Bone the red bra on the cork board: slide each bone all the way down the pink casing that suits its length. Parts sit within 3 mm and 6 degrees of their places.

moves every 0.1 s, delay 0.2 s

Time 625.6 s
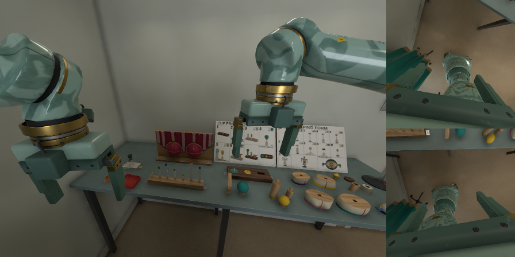C523 R538542314500600500600500506110e599508281 L446553293500600500600500506110e383509262 E497522

hold
R500496499 L500497499
R500489498e499487495 L500490498e502484493
R500481498501500500500e499477492 L500481498501500500500e503472489
R500475497e498472491 L500475498e504468489
R500474498e496472492 L500473498e505469490
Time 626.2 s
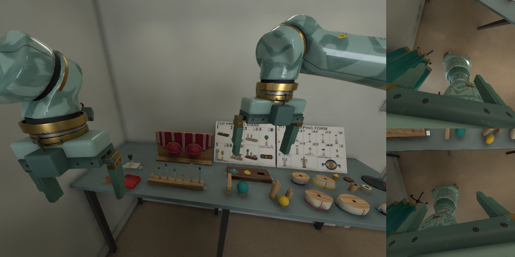C523 R538541315500600500600500506110e599506280 L446553294500600500600500506110e384506260 E497522

R500475500e496473493 L500474500e504472492
R500478501e497475494 L500478501e504474494
R501480501e497476495 L500480501e504475494
R500483500500500500500e498479496 L500483500e503477495
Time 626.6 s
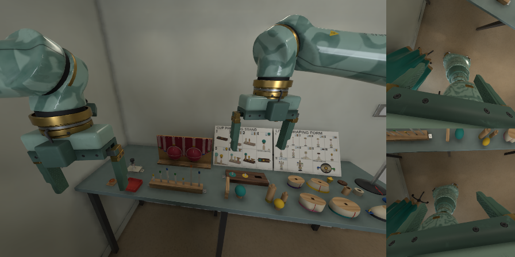C523 R538540319500600500600500506110e597504281 L446552298500600500600500506110e385503260 E497522

R500490500e499484498 L500489501500500500500e502482497
R500497501
hold
hold
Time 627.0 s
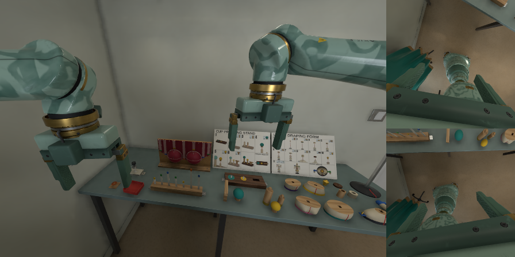C523 R538543322500600500600500506110e596504283 L446554301500600500600500505110e386503262 E497522

R500498499500500500500
hold
hold
B502500500
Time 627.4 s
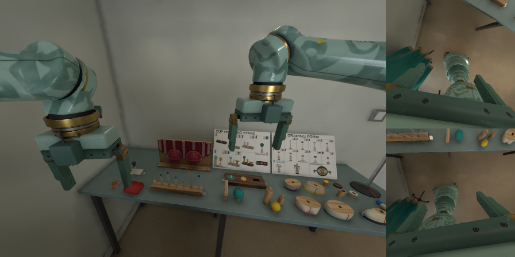C523 R538542322500600500600500506110e596504283 L446554301500600500600500506110e386503262 E497522

B504500499
B505499498
L500500500 B507499497
B509499497
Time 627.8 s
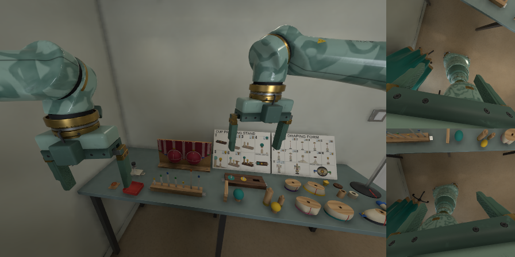C523 R538542321500600500600500506110e596504282 L446554301500600500600500506110e386503261 E497522

B511499497
B513499496
B515498495
B517498495
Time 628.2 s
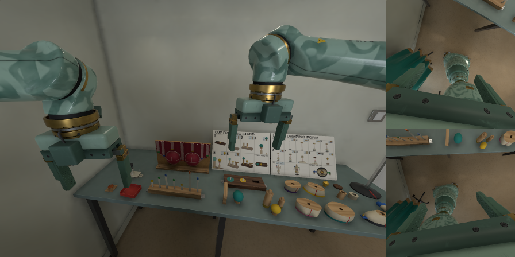C523 R538542322500600500600500506110e596504283 L446554301500600500600500506110e386503262 E497522

B518498494
B520498494
B521498494
B522498493
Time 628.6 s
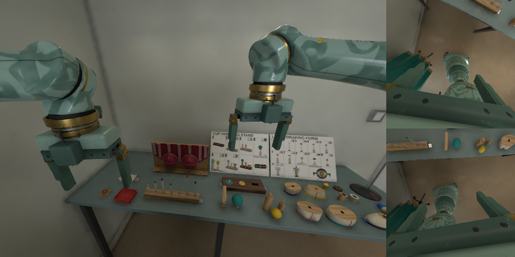C523 R538542322500600500600500506110e596504283 L446554301500600500600500506110e386503262 E497522

B524497492
B525497492
B526497492
B526497492
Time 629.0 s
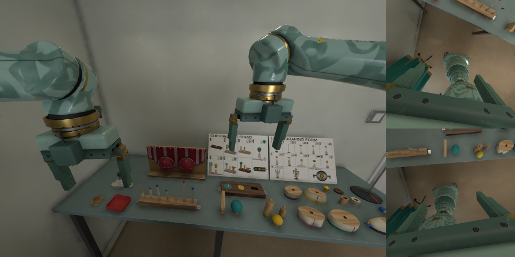C523 R538542322500600500600500506110e596504282 L446554301500600500600500506110e386503262 E497522

B527497492
B528497491
B529497491
B529497491
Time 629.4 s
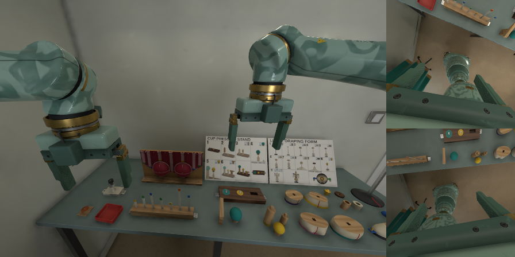C523 R538542322500600500600500506110e596504283 L446554301500600500600500506110e386503262 E497522

B529497491
B529497491
B529497491
B528497491
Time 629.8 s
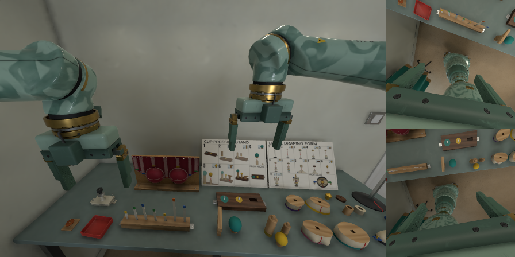C523 R538542321500600500600500506110e596504282 L446554301500600500600500506110e386503261 E497522

B528497491
B528497491
B527497492
B526497492
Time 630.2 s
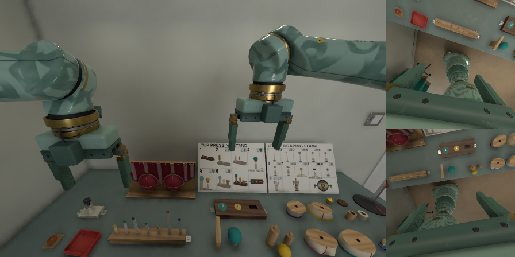C523 R538542321500600500600500506110e596504282 L446554301500600500600500506110e386503262 E497522

B526497492
B525497492
B523497493
B522498493
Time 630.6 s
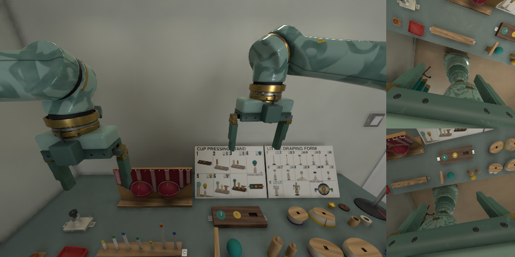C523 R538542321500600500600500506110e596504281 L446554301500600500600500506110e386503260 E497522

B521498493
B520498494
B518498495
B516498495
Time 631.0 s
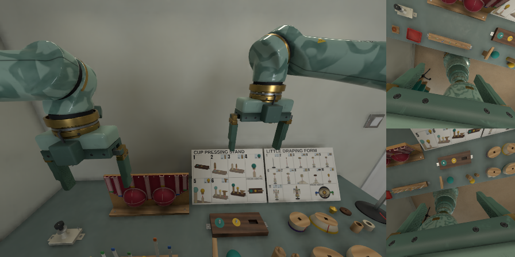C523 R538542321500600500600500506110e596504282 L446554301500600500600500506110e386503262 E497522

B515498495
B513499496
B511499497
B509499497
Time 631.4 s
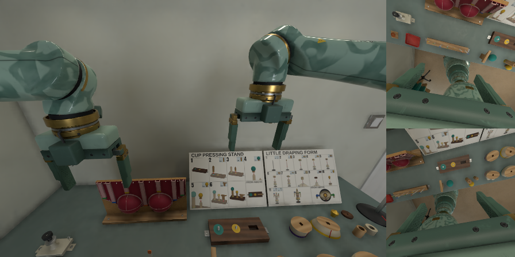C523 R538542321500600500600500506110e596504282 L446554301500600500600500506110e386503261 E497522

B507499497
B505499498
B504500499
hold
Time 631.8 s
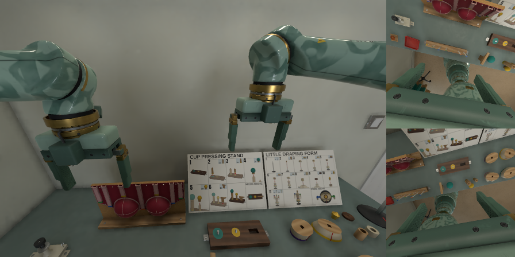C523 R538542321500600500600500506110e596504282 L446554301500600500600500506110e386503261 E497522

hold
hold
hold
hold
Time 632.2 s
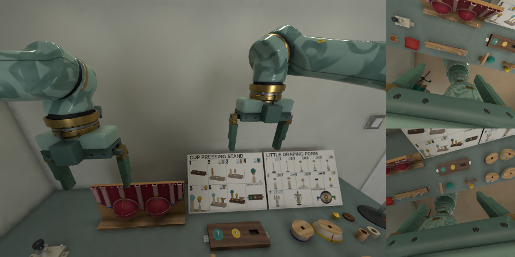C523 R538542321500600500600500506110e596504282 L446554301500600500600500506110e386503262 E497522

hold
hold
hold
E501501
E517513
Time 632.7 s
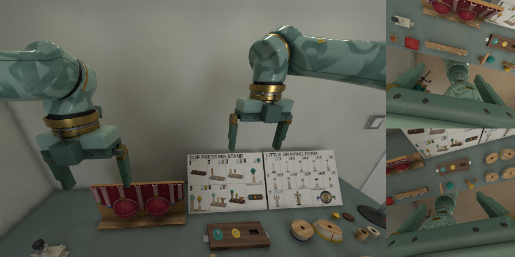C523 R538542321500600500600500506110e596504282 L446554301500600500600500506110e386503262 E497522

E545535
E573557
E588568
E580562
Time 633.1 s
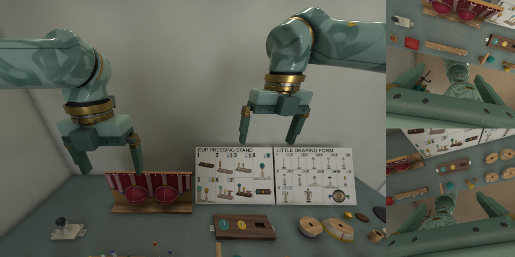C530 R552539315500600500600500491110e604501268 L458551308500600500600500490110e393500279 E506529

E553541
hold
hold
hold
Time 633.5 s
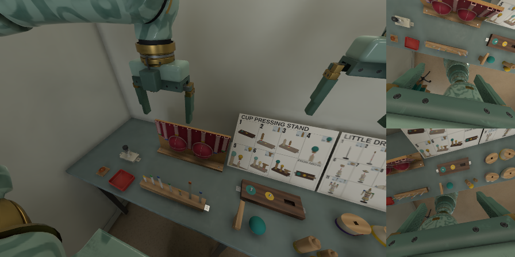C542 R574534299500600500593500464110e611496239 L482546318500600500593500463110e412495308 E521541

hold
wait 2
L502505498500508500460
L504512495500516500460
L507517493500519500460
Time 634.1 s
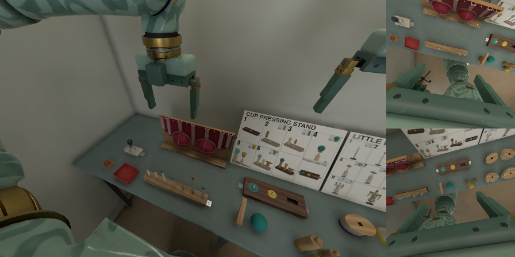C542 R575534298500600500593500463110e611496238 L483546319500600500592500461110e413496310 E522542

L508521493500519500460
L509525492500518500465
L509528491500518500500
L509530491500519500500
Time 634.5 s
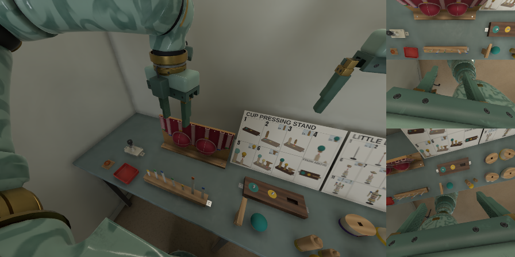C542 R575534298500600500593500463110e611496238 L486554316500600500578500437035e416501315 E522542

L509530491500519500500
L509531491500518499500
L508531492500518499500
L507531493500519500500
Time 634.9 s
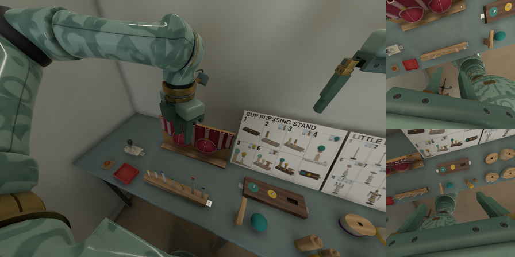C542 R575534298500600500593500463110e611496238 L491569312500600500554500416035e420510320 E522542

L507531493500519500500
L506531494500518500500
L505531495500518499500
L505531495500518499500
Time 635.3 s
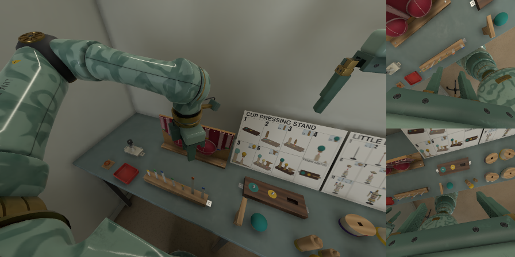C542 R575534298500600500593500463110e611496238 L494582309500600500531500405035e425520325 E522542

L504531495500519500500
L503532496500519500500
L503531498500518499500
L502528498500518499500
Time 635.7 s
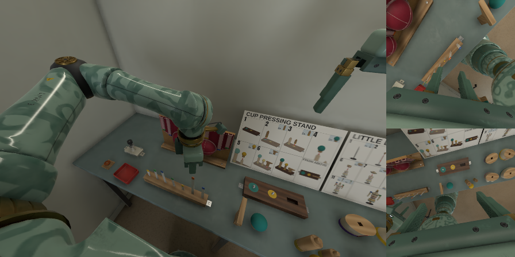C542 R575534298500600500593500463110e611496238 L496596307500600500503500400035e429532328 E522542

L501523499501518500500
L500516499501518500500
L500510499500517500500
L500505499500511500500
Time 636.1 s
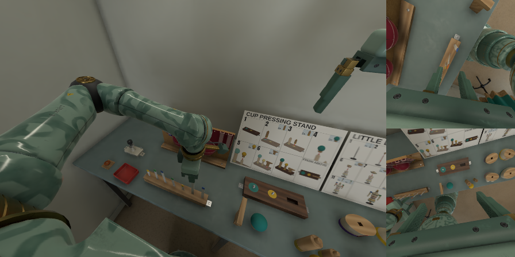C542 R575534298500600500593500463110e611496238 L497607307500600500475500403035e430541328 E522542

hold
L500499500
hold
hold
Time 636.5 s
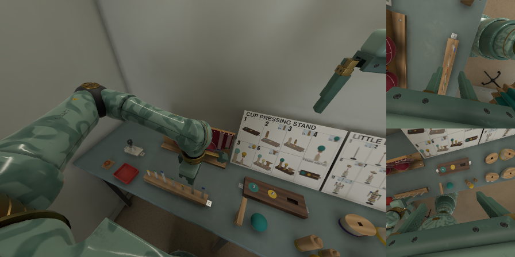C542 R575534298500600500593500463110e611496238 L497609307500600500462500407035e430542328 E522542

hold
L498507500500500500487
L497515501e496516498
L497516501e496516498
L498512501
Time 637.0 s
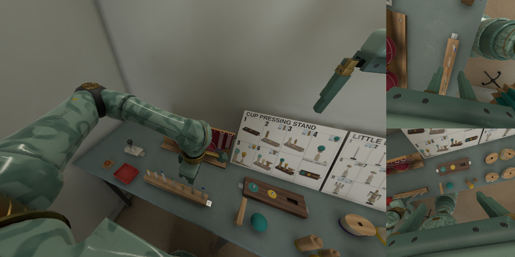C542 R575534298500600500593500463110e611496238 L496612307500600500462500407022e429546328 E522542

L500506500
L500502499
hold
hold
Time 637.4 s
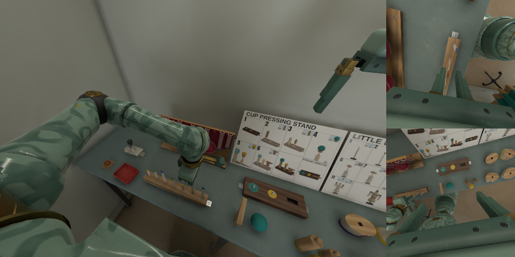C542 R575534298500600500593500463110e611496238 L496616308500600500463500407022e429548327 E522542

L500499500500500499478
hold
L500500499500500500500
hold
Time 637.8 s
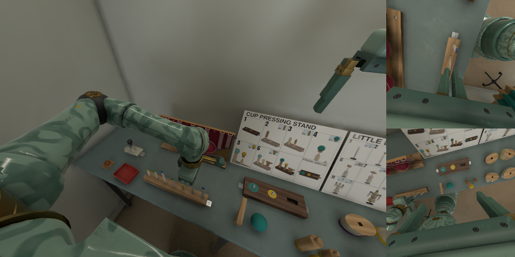C542 R575534298500600500593500463110e611496238 L496616308500600500463500407001e428548327 E522542

L500498500
L500490500
L499479500
L499468500
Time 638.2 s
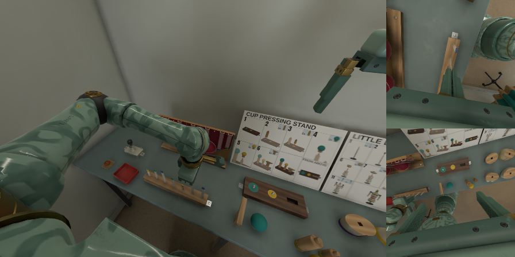C542 R575534298500600500593500463110e611496238 L496614308500600500463500407001e428547327 E522542

L499460501
L499455507
L498451515
L497452523
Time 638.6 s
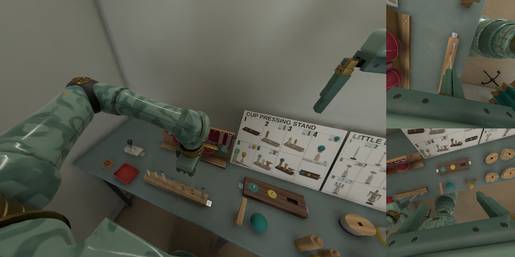C542 R575534298500600500593500463110e611496238 L496598309501600500462501407001e427535327 E522542

L496455529
L496459534
L497461539
L497465542
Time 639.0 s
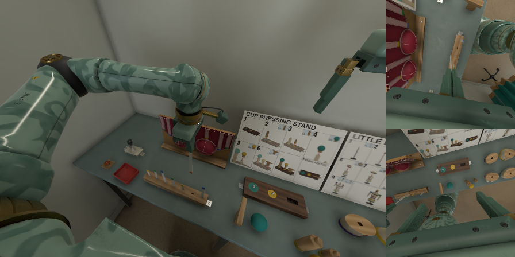C542 R575534298500600500593500463110e611496238 L494578321501600500462500407001e422523325 E522542

L497469544
L498473546
L500476548
L502481551
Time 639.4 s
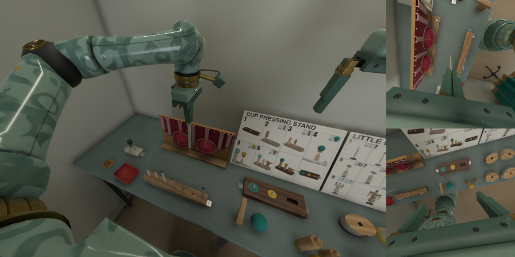C542 R575534298500600500593500463110e611496238 L493564341501600499462499407001e424518324 E522542

L504487551502499500500
L506495545
L507501538
L507504527
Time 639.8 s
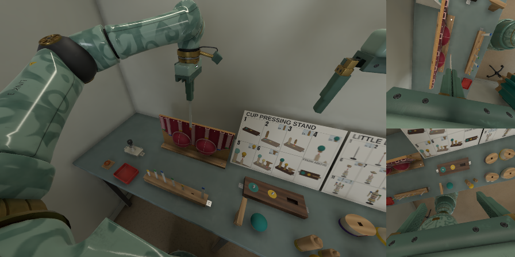C542 R575534298500600500593500463110e611496238 L494558362501600499463499407001e434517326 E522542

L506505517
L503503508
hold
hold
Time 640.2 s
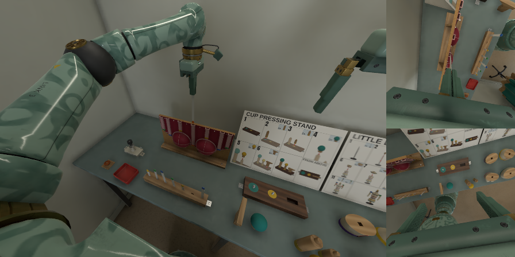C542 R575534298500600500593500463110e611496238 L496560371500600499463499407001e441519327 E522542

hold
hold
L500501500
L498503501
L498504501
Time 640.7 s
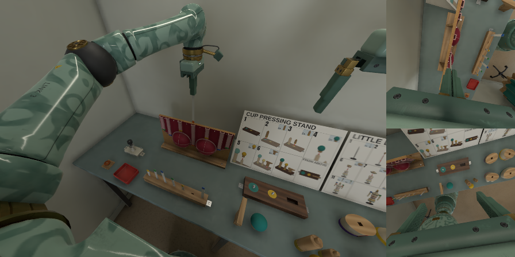C542 R575534298500600500593500463110e611496238 L496560371500600500463500407001e441520327 E522542

L499505500
L500505500
L500505500
L500504499
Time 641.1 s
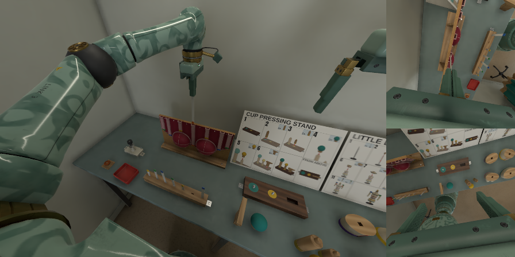C542 R575534298500600500593500463110e611496238 L496562371500600500463500407001e441521327 E522542

hold
hold
hold
hold
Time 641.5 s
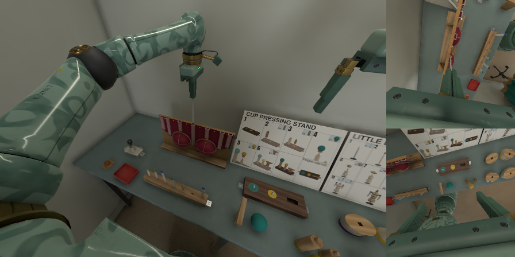C542 R575534298500600500593500463110e611496238 L496563371500600500463500407001e440522327 E522542

L500512500
L500527500
L500540500
L500547500
L500551500
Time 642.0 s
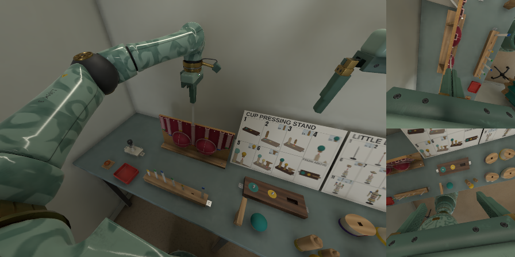C542 R575534298500600500593500463110e611496238 L496574371500600500463500407001e439528328 E522542

L501549500
L501539500
L500527499
L500517499
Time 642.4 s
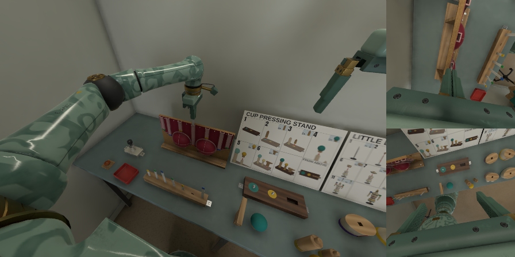C542 R575534298500600500593500463110e611496238 L496595371500600500463500407001e439540329 E522542

L500510500
L500504500
hold
L500501499500501500500
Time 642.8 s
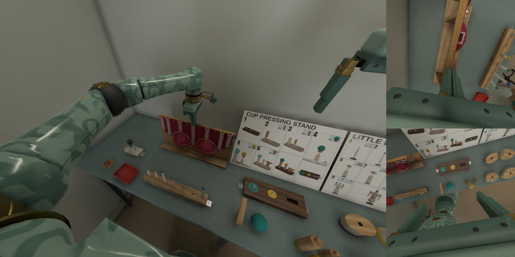C542 R575534298500600500593500463110e611496238 L496600371500600500463500407001e439542329 E522542

hold
hold
L500501499500500500521
L500499500
L500496500
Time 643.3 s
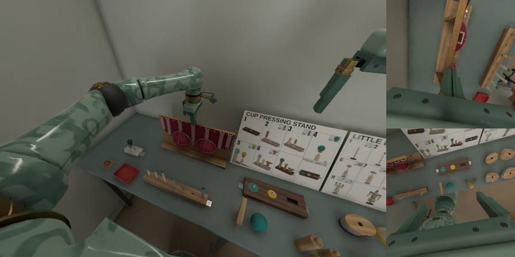C542 R575534298500600500593500463110e611496238 L496600371500600500463500407001e439543329 E522542

L499490499
L497483496
L494477491
L487478480
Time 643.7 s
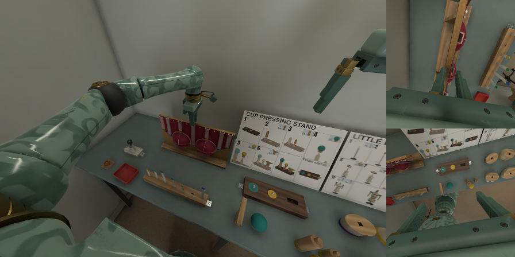C542 R575534298500600500593500463110e611496238 L496597371500600500463500407022e437540329 E522542

L480485468
L475493461
L472501457
L472507456
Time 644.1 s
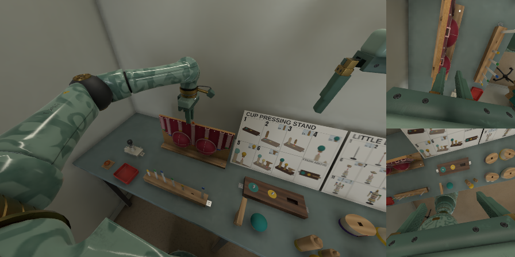C542 R575534298500600500593500463110e611496238 L490589361500600501463501407022e424536327 E522542

L472512457498500500500
L473516458
L474520459
L475525460
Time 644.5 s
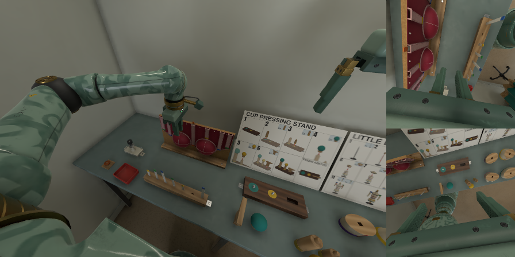C542 R575534298500600500593500463110e611496238 L478593343501600501463501407022e407538321 E522542

L477529463
L480536468
L484540475
L491538485
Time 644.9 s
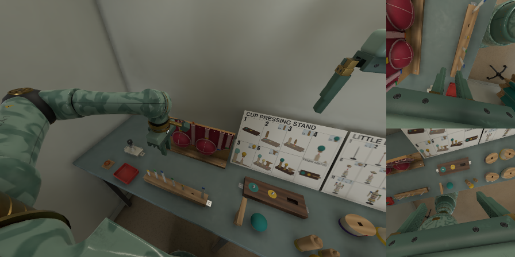C542 R575534298500600500593500463110e611496238 L468604326500600501463501407022e396544314 E522542

L496534493
L499526497
L500517499
L500508499
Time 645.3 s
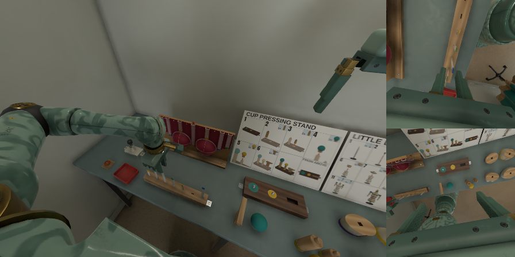C542 R575534298500600500593500463110e611496238 L464621320500600500463500407022e395551312 E522542

hold
hold
hold
L500499500500500500478
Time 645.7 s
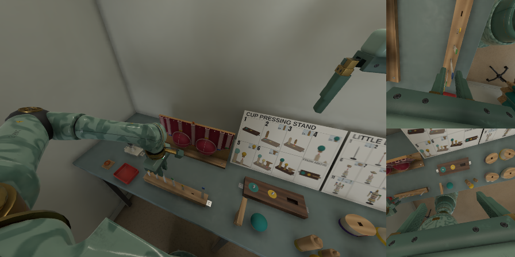C542 R575534298500600500593500463110e611496238 L464624320500600500463500407022e395552312 E522542

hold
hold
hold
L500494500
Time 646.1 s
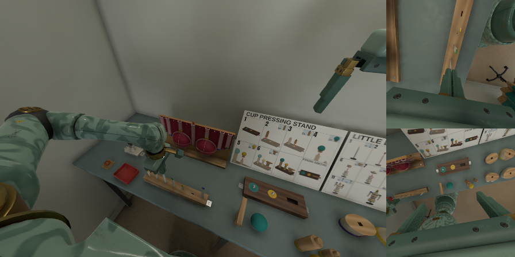C542 R575534298500600500593500463110e611496238 L464624320500600500463500407001e395552312 E522542

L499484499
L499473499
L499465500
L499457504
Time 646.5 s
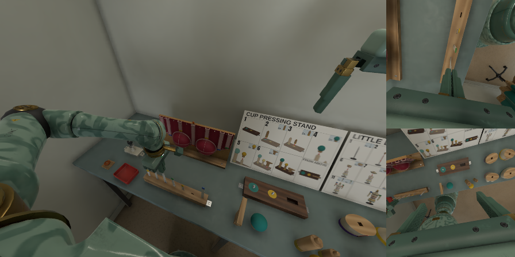C542 R575534298500600500593500463110e611496238 L464617320500600500463500407002e394549312 E522542

L498452511
L496451520
L495453527
L495457533
